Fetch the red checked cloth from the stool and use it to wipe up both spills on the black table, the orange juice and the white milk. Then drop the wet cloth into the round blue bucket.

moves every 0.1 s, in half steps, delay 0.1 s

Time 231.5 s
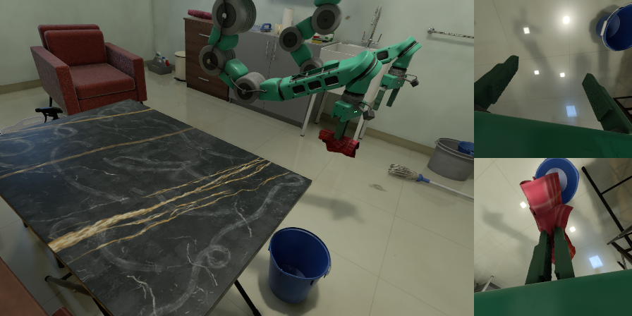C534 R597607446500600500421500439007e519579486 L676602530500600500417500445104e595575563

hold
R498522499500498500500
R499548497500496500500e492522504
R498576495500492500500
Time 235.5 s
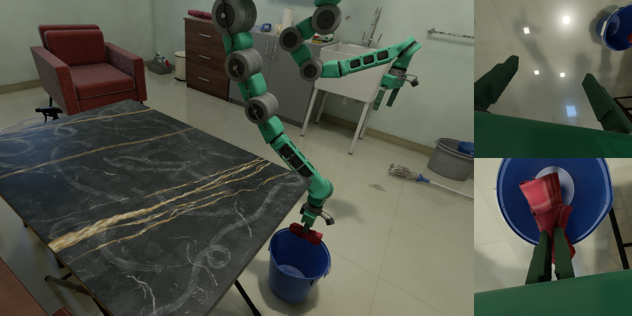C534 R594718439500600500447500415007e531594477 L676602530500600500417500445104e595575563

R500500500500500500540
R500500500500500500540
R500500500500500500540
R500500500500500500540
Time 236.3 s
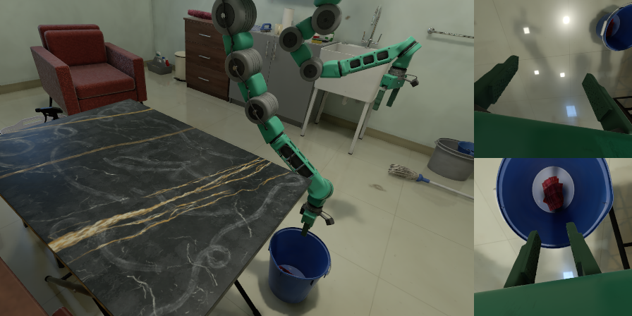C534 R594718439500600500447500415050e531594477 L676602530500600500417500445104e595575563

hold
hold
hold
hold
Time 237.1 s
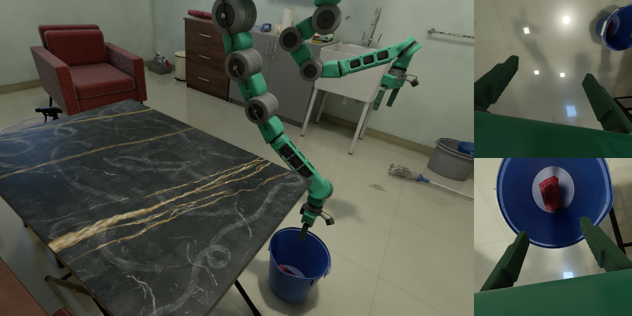C534 R594718439500600500447500415081e531594477 L676602530500600500417500445104e595575563

R500492500
R500470500
R500444500
R498416499
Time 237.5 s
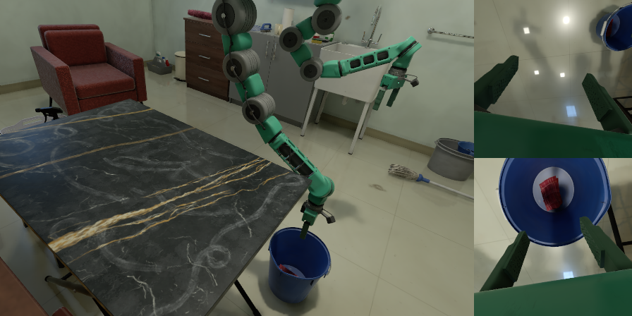C534 R594712439501600500447500416081e526596481 L676602530500600500417500445104e595575563

R498398499
R500392500
R502398501
R502420501
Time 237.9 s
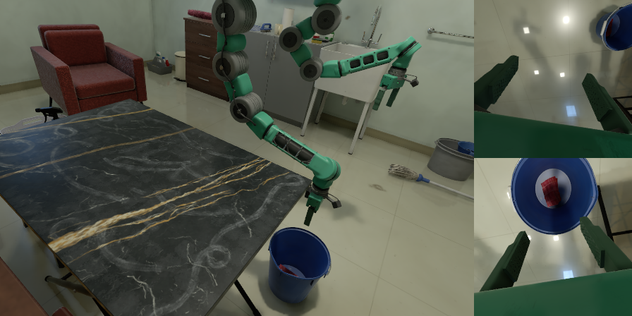C534 R594690439501600499447500416081e516598487 L676602530500600500417500445104e595575563

R500444500
R500474500
hold
hold
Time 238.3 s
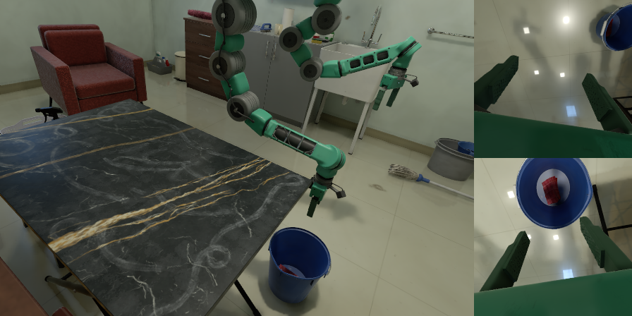C534 R594683439501600500447500415081e515598487 L676602530500600500417500445104e595575563

hold
hold
hold
hold
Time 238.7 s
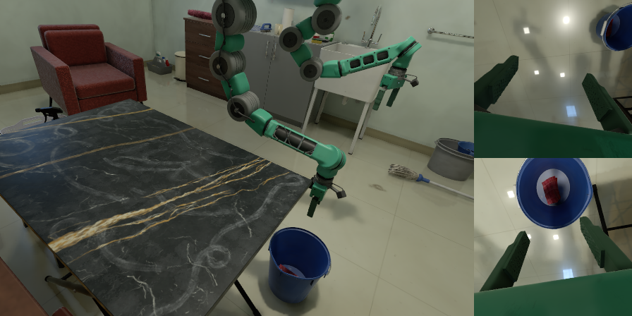C534 R594683439500600500447500415081e515598487 L676602530500600500417500445104e595575563

hold
hold
hold
hold
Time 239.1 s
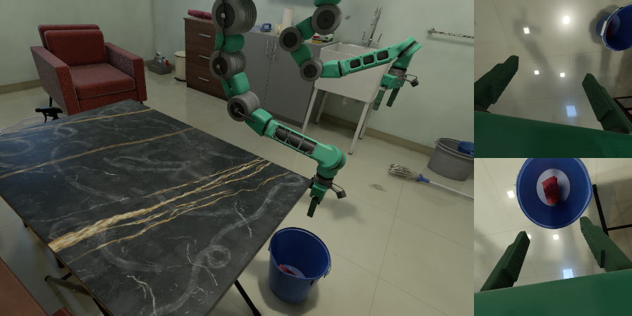C534 R594683439500600500447500415081e515598487 L676602530500600500417500445104e595575563

hold
hold
hold
hold
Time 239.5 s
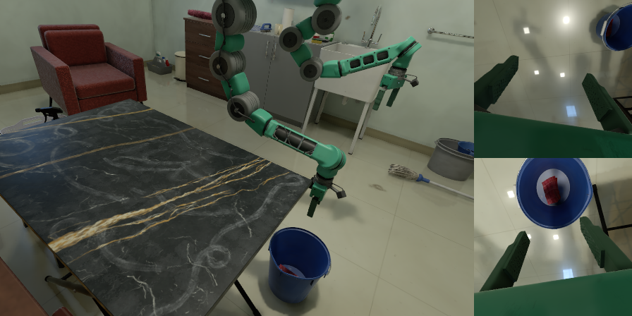C534 R594683439500600500447500415081e515598487 L676602530500600500417500445104e595575563

hold
hold
hold
hold
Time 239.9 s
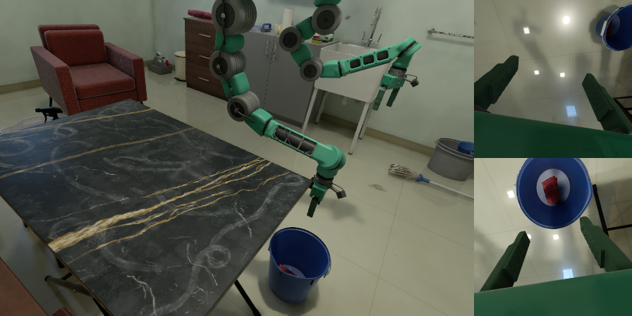C534 R594683439500600500447500415081e515598487 L676602530500600500417500445104e595575563

done
